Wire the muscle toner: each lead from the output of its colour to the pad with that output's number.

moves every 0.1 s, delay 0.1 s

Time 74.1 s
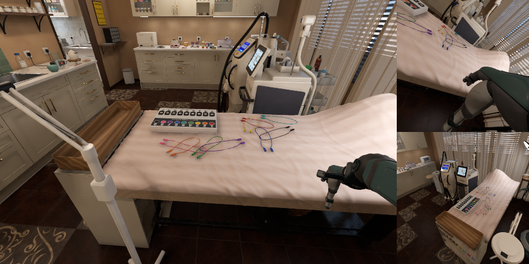C532 R611622346499600500548500588096t515488623i521606624m504606625e562539245 E529533

hold
E510510
E533534
E560560
E574574
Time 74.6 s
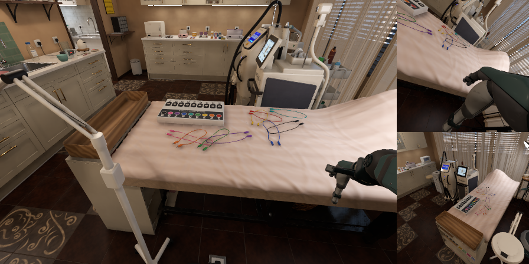C537 R619620338499600500554500584096t515488623i521606624m504606625e563537242 E533537

E566566
hold
hold
hold
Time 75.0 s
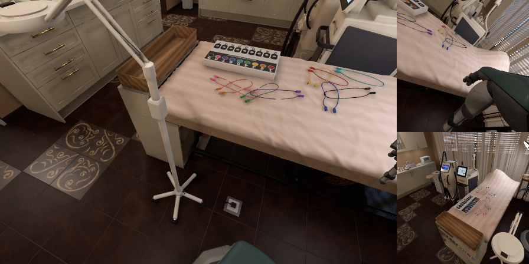C551 R643615308499600501574500568096t515488623i521606624m504606625e564532229 E548552

hold
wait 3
B500500501
B500500507
B500500518
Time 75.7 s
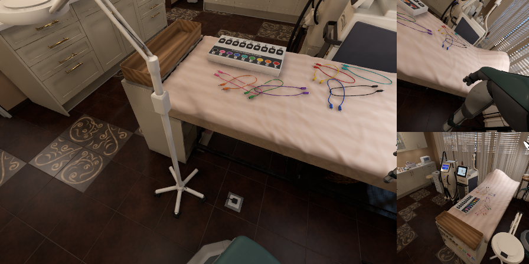C552 R644615307499600501575500567096t515488623i521606624m504606625e564531228 E549553

B501500529
B501500538
R500500501 B501500547
B501500556
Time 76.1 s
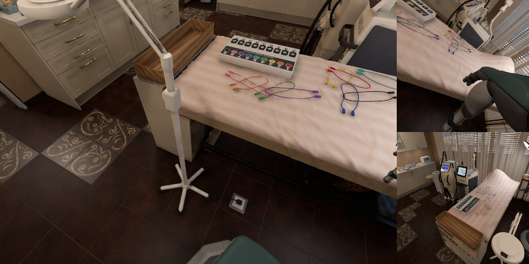C552 R644615307499600501575500567096t515488623i521606624m504606625e564531228 E549553

R499500500 B501500563
R499500500 B501500568
B501500573
B502500578
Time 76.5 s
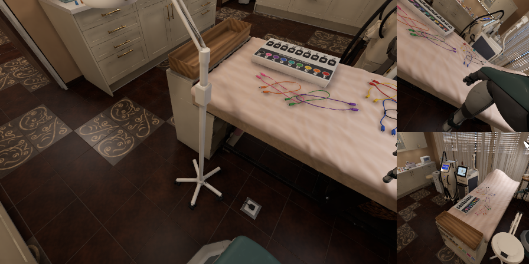C552 R644615307499600501574500567096t515488623i521606624m504606625e564531228 E549553

B502500580
B502500580
B501500579
B501500579
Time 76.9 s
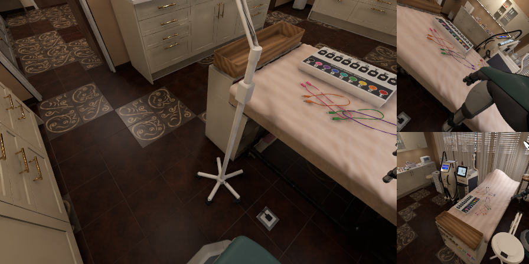C552 R644615307499600501574500567096t515488623i521606624m504606625e564531229 E549553

B501500575
B502500571
B502500564
B501500558
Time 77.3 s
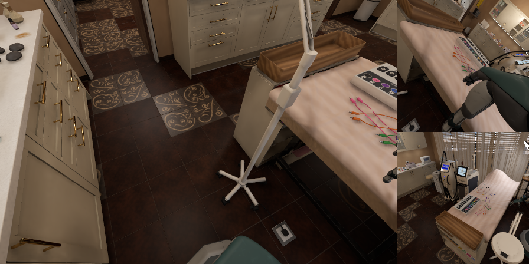C552 R644615307499600501574500567096t515488623i521606624m504606625e564531228 E549553

B500500550
R500500500 B501500542
B501500532
R501500500 B501500522
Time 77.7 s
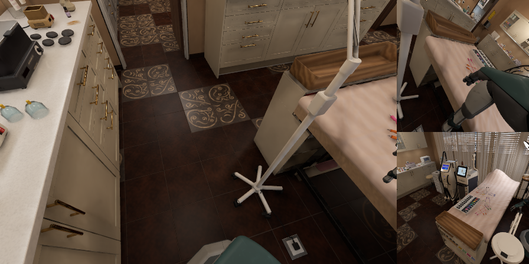C552 R644615307499600501574500567096t515488623i521606624m504606625e564531228 E549553

B500500511
R501500499 B503500504
B513500500
B527500501
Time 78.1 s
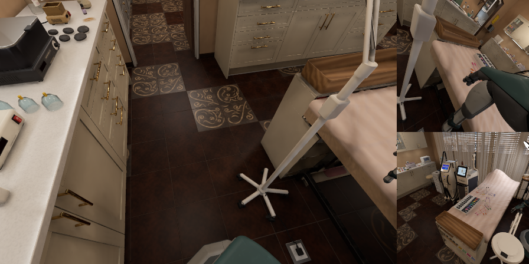C552 R644615307500600501575500567096t515488623i521606624m504606625e565531229 E549553

R501501502 B541500502
B551500503
B558500503
B561500504
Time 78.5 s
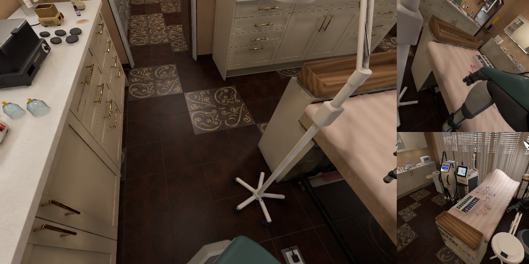C552 R644615307500600501575500567096t515488623i521606624m504606625e567531231 E549553

B559500504
B555500503
B547500503
B536500502
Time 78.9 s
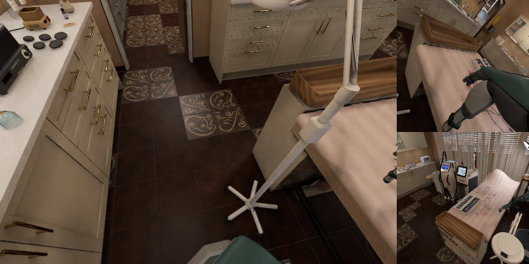C552 R644615307499600501575500567096t515488623i521606624m504606625e564531228 E549553

B522500501
hold
hold
hold
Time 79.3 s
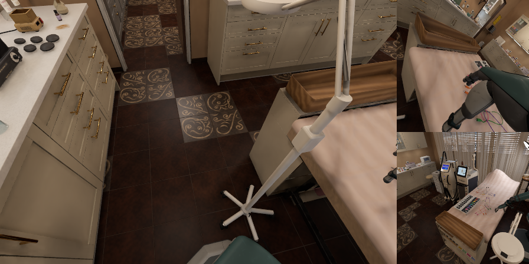C552 R644615307499600500574500567096t515488623i521606624m504606625e564531228 E549553

hold
hold
hold
R500499500
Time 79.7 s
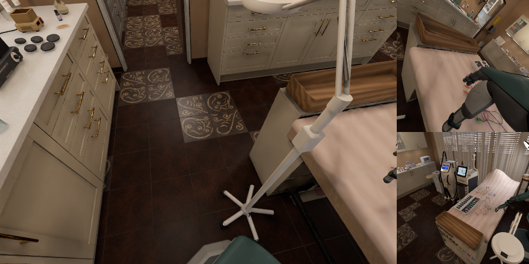C552 R644615307499600501575500567096t515488623i521606624m504606625e564531228 E549553

R500496500e500496500
R500490500e500490500
R500484500e500483500
R500479500e500480500
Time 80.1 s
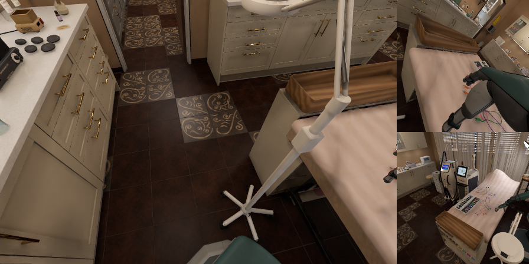C552 R644614307499600501575500567096t515488623i521606624m504606625e564531228 E549553

R500473500e499479499
R500475500e499479499
R500478500e500479500
R500479500e500479500
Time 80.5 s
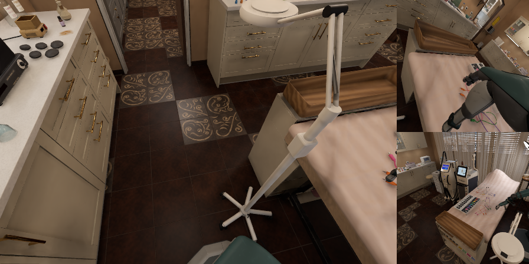C552 R644613307499600501575500567096t515488623i521606624m504606625e564531228 E549553

R500479500e500480500
R500481500e500480500
R500482500e501480501
R500480500e500480500
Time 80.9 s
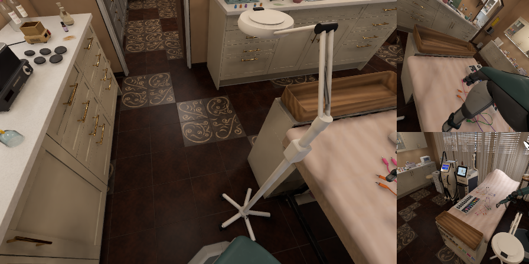C552 R644613307499600501575500567096t515488623i521606624m504606625e564531228 E549553

R500480500e500480500
R500481500e500480500
R500481500e500480500
R500481500e500480500
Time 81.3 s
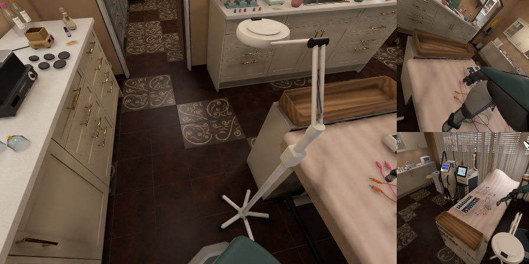C552 R644613307499600501575500567096t515488623i521606624m504606625e564531228 E549553

R500483500e501480501
R500489500e502483502
hold
hold
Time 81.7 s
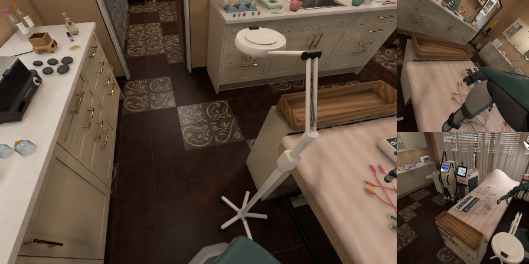C552 R644615307499600501575500567096t515488623i521606624m504606625e564531228 E549553

hold
hold
hold
E498500
E484498
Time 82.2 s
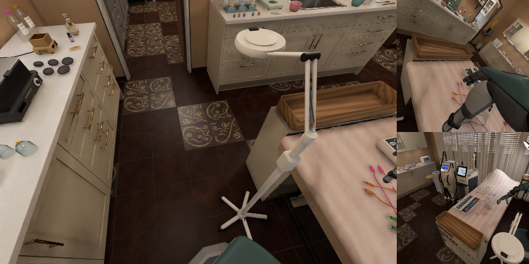C552 R644615307499600501574500567096t515488623i521606624m504606625e564531228 E549553

E458494
E426489
E394484
E369480
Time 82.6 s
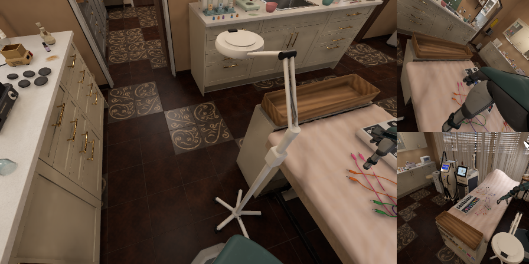C551 R632615326499600501564500577096t515488623i521606624m504606625e564532237 E540551

E352478
E344477
E347477
E359479
